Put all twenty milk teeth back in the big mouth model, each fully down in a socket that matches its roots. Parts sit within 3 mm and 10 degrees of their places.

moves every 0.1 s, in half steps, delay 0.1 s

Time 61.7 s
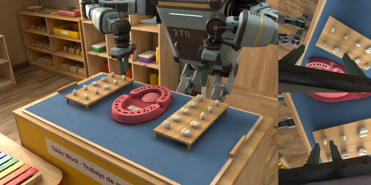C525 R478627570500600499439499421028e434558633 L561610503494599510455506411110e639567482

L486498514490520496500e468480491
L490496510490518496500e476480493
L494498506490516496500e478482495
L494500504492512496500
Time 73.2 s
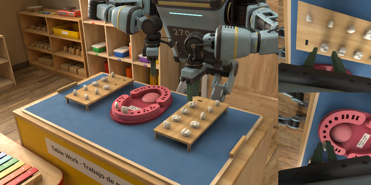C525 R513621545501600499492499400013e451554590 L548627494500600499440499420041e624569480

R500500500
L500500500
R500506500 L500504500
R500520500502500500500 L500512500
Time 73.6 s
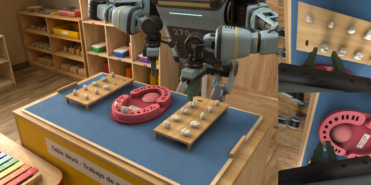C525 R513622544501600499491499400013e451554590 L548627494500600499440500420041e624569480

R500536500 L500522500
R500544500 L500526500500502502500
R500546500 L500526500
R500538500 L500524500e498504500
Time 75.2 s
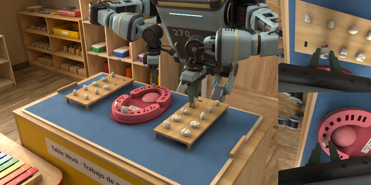C525 R513627544501600500492500400027e451557589 L548627494499600499440499420026e624569480

R470478501500508500500 L478458501500478498500
R444486502500516500500 L458468499500460498500e454486498
R424494503500524500500 L442480500500444500500e446486498
R412498501500528500500 L434486500500434502500
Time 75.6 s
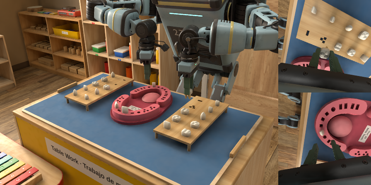C525 R502624545501600500480500402037e446555597 L539619494500600499466499406026e615565479

R410500501500528500500 L434492500500430500500
R408498501500528500500 L432494498500430500500
R408500503500528500500 L432498500500430500500
R408504503500528502500e482496547 L432500500500430500500
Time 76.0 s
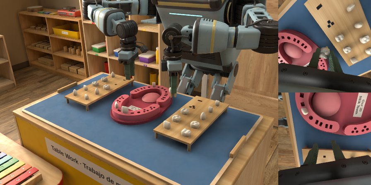C525 R481624545501600500459500409037e440556610 L524618494500600500519500402026e600566481

R410508503500526502500 L434504500498432500500
R414510501500526500500 L436508500498434502500e441500518
R426514503500522500500 L444510500500442502500e449502518
R448514502500516502500 L462510499500460502500e464504513
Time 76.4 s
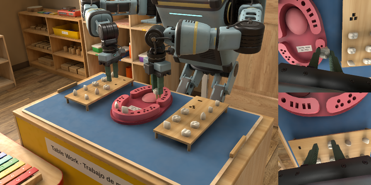C525 R463626545501600500442500418037e437556617 L510619494500600500563500422026e587566485

R470512501500510502500 L480510499500478500500e484502507
L492504498500490500500e494498502
R498502500 L498500500e496502502
hold
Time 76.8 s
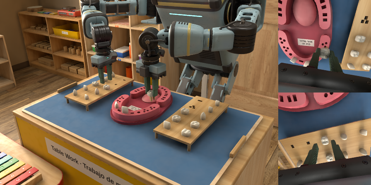C525 R459628545500600500439500421037e437557618 L508621494500600500571500430026e584567486

hold
hold
R500510498 L500518500
R500520498500498500500 L500534500498500500500
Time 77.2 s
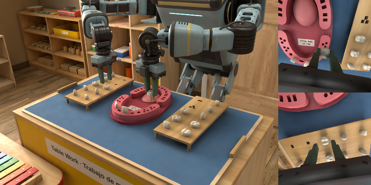C525 R459628545500600500439500421037e437557618 L508622494500600500571500429026e584568486

R500526498 L500544500
R500526500 L500544500
R500524500 L500540500
R500520500 L500532500
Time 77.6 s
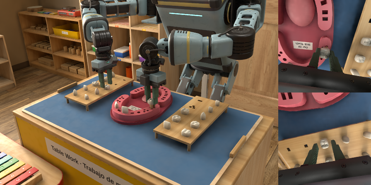C525 R459634545500600500439500420037e437560617 L508632494500600499571499430026e584573487

R500514500 L500524500
R500510500500500500477 L500516500500500500510
L500508500500500500509
R500502500
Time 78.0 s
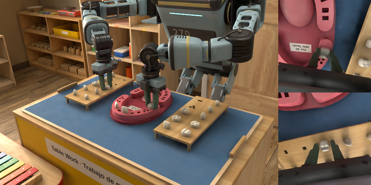C525 R459636545500600500439500420023e437562617 L508635494500600499571499429035e584575487

hold
R500498500 L500498500
R500486500500500500491 L500484500
R500470500 L500468500e498478496
R500458500 L500458500
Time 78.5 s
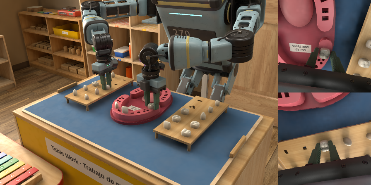C525 R459634545500600500439500420022e437560617 L508633494500600499571499430035e584573487

R502452500500498500500 L502454500500502498503
R508452498500490500500 L506464498500510500500
R516454495500480498500 L514476494500520500500
R532466491500464500500 L530488487500536500500
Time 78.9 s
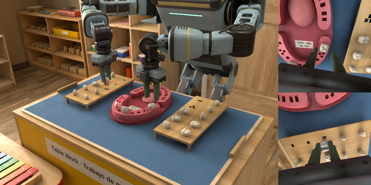C525 R460624545500600500444500417022e437556618 L509625494500600499567499426038e586569485

R548476486500446500500e509482474 L541492485500554500500
R555486484500436500500 L547496482502564500500
R557490484500432500500 L551498480502568500500e549490484
R559494484500430500500 L551500480500570500500
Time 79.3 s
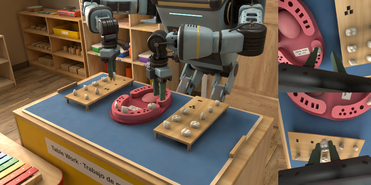C525 R470619542500600500482500402022e439553611 L518623490500600499531499405038e596567482

R559496484500430500500 L551500480500570500500
R559500484500432500500 L553504480500570498500
R557504484500432498500 L553506478500570498500
R556508486500434500500e521500459 L549510480500566500500
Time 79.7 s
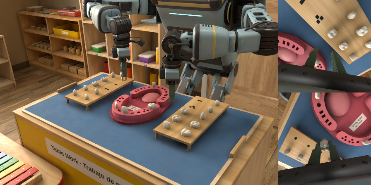C525 R483619538500600500535500406022e443554603 L529624486500600499478499402038e608567480

R550510486500438500500e521498463 L543512482502562500500e546498496
R536510489500456500500 L532514489502546500500e530496499
R522508493500474500500 L518512493500528500500
R510508500500488500500 L510510498
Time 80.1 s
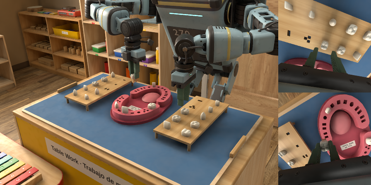C525 R493621536500600500569500427022e446554597 L538626482500600500442499419038e615567479

L502502498500502500500
hold
hold
R500516500502500500500 L500510500500502500500
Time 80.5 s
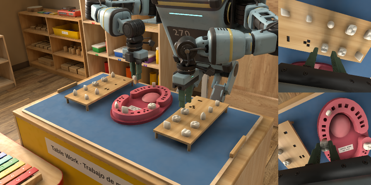C525 R494621536500600500571500429022e446555597 L538627482500600500439500420038e616567479

R500534500 L500522500
R500544500502500500500 L500528500500502500500
R500546500 L500526500
R500538500 L500522500
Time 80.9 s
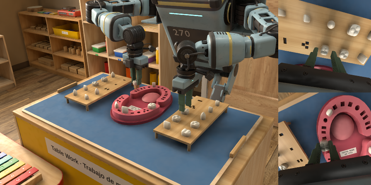C525 R494630536500600501571501430022e447560595 L538632482500600500438500421038e616570480

R500532500 L500520502
R500524500 L500516500
R500518500500500500510 L500510500500500500477
L500504500
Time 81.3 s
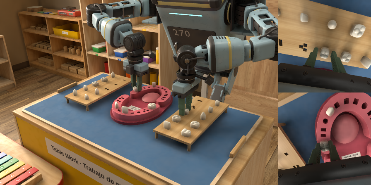C525 R494636536500600501571501429030e447563595 L538636482500600500438500421029e615572480

R500502500
hold
R500498500 L500498500
R500484500 L500486500500500500492
R500468500 L500470500
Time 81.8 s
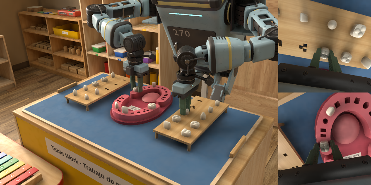C525 R494636536500600501571501429032e447562595 L538636482500600500438500422022e615571480

R500458500 L500458500
R498456500 L498452500500502500500
R490462498500508500500 L496452506500510498500
R480476499500520500500 L490454514500520500500e490474498
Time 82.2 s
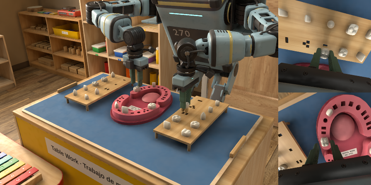C525 R493626536500600501570501429032e447558596 L538626482500600500437499422022e615567479

R460488499500538500500 L483466531500536500500e482478499
R440492496500554500500e485490525 L475478543500554500500e470488501
R430496496500564500500 L472486551500564500500e468492501
R426498497500568500500 L470490551500566500500
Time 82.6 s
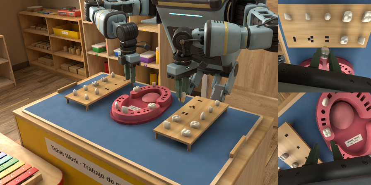C525 R483624535501600501544501410032e444556601 L534619490500600499415499447022e610564479

R424500497500570502500 L470494553500570500500
R426500495500570502500 L470496553500570500500
R426504495500570502500 L470500553500570500500
R426506497498568500500 L470502551500568500500e456498510
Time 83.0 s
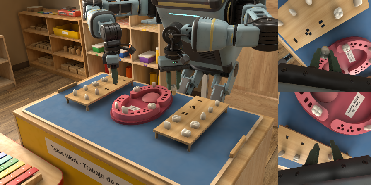C525 R466624534501600501491501400032e441557606 L527618501500600499400500497022e600564481

R428510496498566500500 L470506551502566500500e460500509
R436514496500560502500 L474510547502558500500e464502509
R454516498500544502500 L481512535500542500500
R472512497498526500500 L489508518500526502500
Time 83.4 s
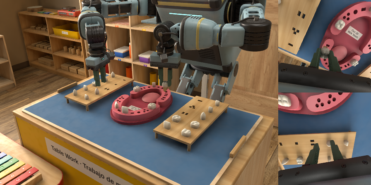C525 R451626533500600501446501416032e440559609 L521620512500600500410500543022e592564483

R486506498 L496506508500512502500
R496502500500502502500 L500502502500504500500
hold
R502500500500500500500 L500500500
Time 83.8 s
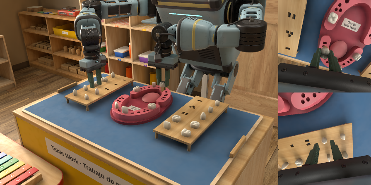C525 R449628533500600500439500420032e440559609 L520621514500600499414500551022e591565483

R500502500 L500502500
R500510500 L500518500
R502520498 L500534500498500502500
R502526498 L500542500
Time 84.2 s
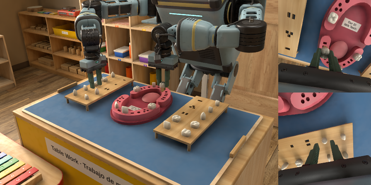C525 R449629533500600500439500421032e440560608 L520624514500600499414500551022e591567483

R500526500 L500544500
R500524500 L500540500
R500520500e502502496 L500532500
R500516500 L500524500
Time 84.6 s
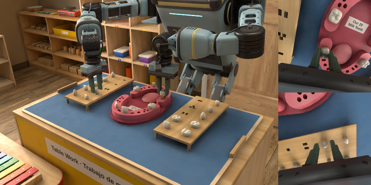C525 R449635533500600500439500420032e441562608 L520632514499600499414500551022e592572484

R500510500498500500477 L500518500500500500510
hold
R500502500500500500500
hold
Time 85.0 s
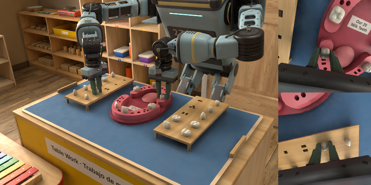C525 R449637533500600499439500420018e441563608 L520636514499600499414500551032e591573484

R500498500 L500498500
R500486500 L500484500
R500470500 L500468500
R500458500 L500458500
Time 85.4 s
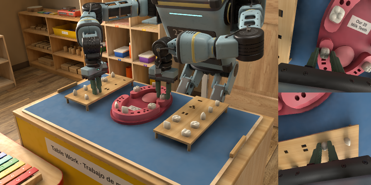C525 R449634533500600499439500420017e440561608 L520633514499600499414500551032e592571484

R502452500 L500456498500498500509
R504450494500506500500 L502462492500492500500e504474496
R510456488500512500500 L503476482500484500500
R519466477500520500500 L507486466500468500500
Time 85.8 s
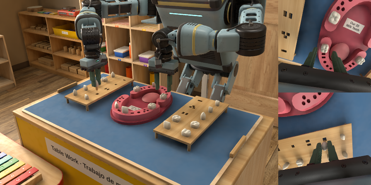C525 R450624532500600499437500422017e440557608 L521625512499600498412500547041e593566483

R527478467502530500500 L510494452500454500500
R531486461500536500500 L512496442500444500500
R533490459500538500500 L512498438500440500500
R533492459500538500500 L510500440500442500500
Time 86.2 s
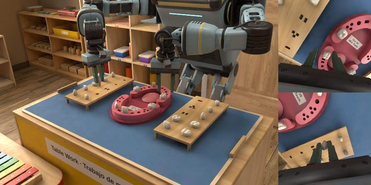C525 R456619525500600500421500439017e445555600 L523623501499600498401499512041e598567481

R535496457500538500500 L512502438500442500500e522496495
R535498457500538500500 L512500438502442500500e522494495
R535500459498540500500 L512500438500440500500e518498497
R535500459498540500500 L512504438500440500500e516502497
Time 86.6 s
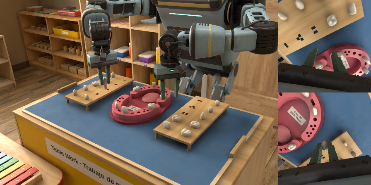C525 R463619515500600500406500465017e451555590 L525623488500600499405499467041e603566480

R533504459500538500500 L512506438500442500500e514502498
R533510461500536500500 L512510442500444500500e510502498
R529508463500534500500 L510512448500450500500e508506500
R519510475500524500500 L509514462500464500500
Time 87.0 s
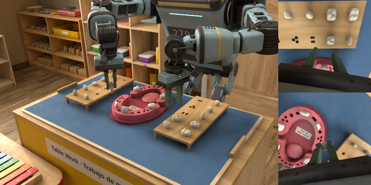C525 R471620507500600500400500494017e458556582 L528625474500600499429499430041e605567480

R512510486500514500500 L505512476500478500500
R506508494500506500500 L502506490500490500500
L500502498
hold
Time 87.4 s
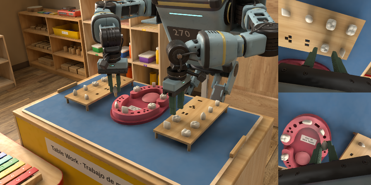C525 R473621504500600500400501503017e460557579 L529627470500600500440500420041e606568480

hold
R498516500 L500510500500502500500
R500534500498500500500 L500520500500504500500
R500544500 L500528500
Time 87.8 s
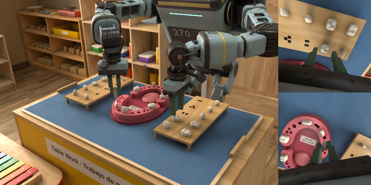C525 R473625504501600499400501503017e460559579 L529629470500600500439500421041e605569480

R500544500 L500528500
R500540500 L500524500
R500534500 L500520500
R500524500 L500516500
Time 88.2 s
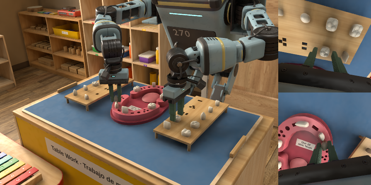C525 R473634504501600499400501503017e461564579 L529635470500600500438500421041e605572481

R500516500500500500510 L500510500498500500477
R500508500
hold
R498502500
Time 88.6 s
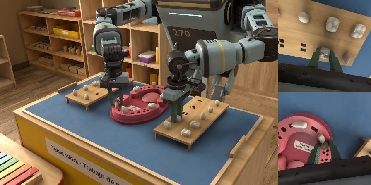C525 R473636504501600499400501503027e461565579 L529636470500600499438499421026e605572481

R498498500 L500498500
R500484500 L500486500
R500468500e498474500 L500470500500500500490
R500458500 L500458500
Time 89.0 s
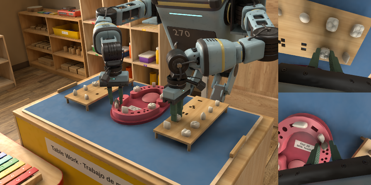C525 R473633503500600499400500503027e461563579 L529633470500600499438499421026e605571480

R500454502 L498452500
R494464504500494500500 L492452504502494500500e494472498
R484476509500488500500 L486454508500484500500
R469488515500476500500 L475466517500468498500
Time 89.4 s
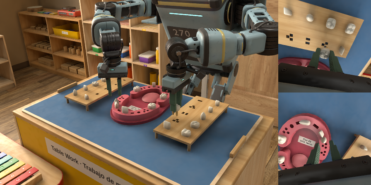C525 R471625505500600499400500499027e459558581 L528622471500600499443499418026e604566480

R455492522500464500500 L463478525500454500500
R447496528500456500500 L455486530500446500500
R445498530500454500500 L453490532500444500500
R445500528502454500500 L453494534500442500500
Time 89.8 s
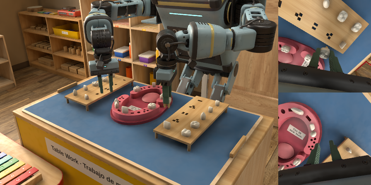C525 R460624510500600499405500468027e453558587 L518618477500600499478499402026e595565482

R443500528502454500500 L453496534500440500500e454494514
R443502530500454500500 L453500532500442500500
R443506530500454502500 L453502532500442502500
R447512528500456502500 L455508532500444502500
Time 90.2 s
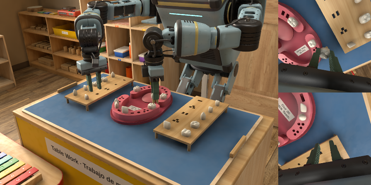C525 R448624516500600499422500437027e448559593 L508618484500600500523499403026e585565485

R453514524500460500500 L461510527500450500500
R465514517500470500500 L471510519500462500500
R478512511500482500500 L482508511500476502500
R490508506 L492506506
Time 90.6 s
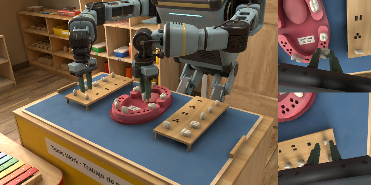C525 R440627520500600499439500421027e446561597 L501620489500600500551500414026e579567488

R498502502500498500500 L498502502500498500500
hold
hold
R502510500 L502518500498500498500
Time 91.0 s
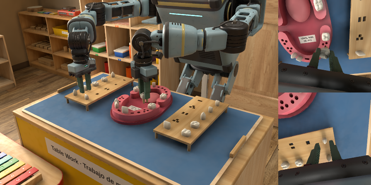C525 R439628521500600499439500420027e446561597 L501621489500600500552500414026e578567489

R502522500 L502536500
R500528500502500500500 L500546500498500498500e494514504
R500528498 L498544498
R500524498 L500540500
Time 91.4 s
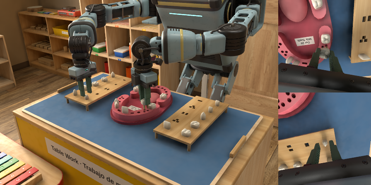C525 R440633520500600500439500420027e446564596 L501629489501600498552498414026e577570489

R500520500 L500534502
R500514500 L500524500
R500510500500500500480 L500516500500500500510
R500506500 L500508500500500500509
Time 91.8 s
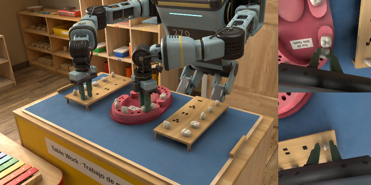C525 R440636521500600500439500420019e447565596 L501635489501600498552498414028e577573490

L500506500
hold
R500498500 L500498500
R500486500 L500486500
R500472500 L500470498
